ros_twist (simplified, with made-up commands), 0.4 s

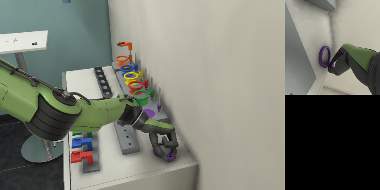R 202 -713 19, -65 -36 -67, 48 -88 0, 4, tips 15 33 124, 16 61 125, 6 44 68, -10 41 60. Base. Camera -338 -652 602, 84 4 -54, 5 -100 0

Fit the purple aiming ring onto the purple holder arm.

twist: {linear: {x: 0.000, y: 0.002, z: 0.090}, angular: {x: 0.00, y: 0.00, z: 0.00}}
gripper: {position: 0.000}
thumb: {thumb_x: 0.000, thumb_y: 0.000, thumb_z: 0.000}
index: {index_x: 0.000, index_y: 0.000, index_z: 0.000}
middle: {middle_x: 0.000, middle_y: 0.000, middle_z: -0.008}
ring: {ring_x: 0.000, ring_y: 0.002, ring_z: -0.004}
cmd_vel: {linear: {x: 0.000, y: 0.000}, angular: {z: 0.000}}
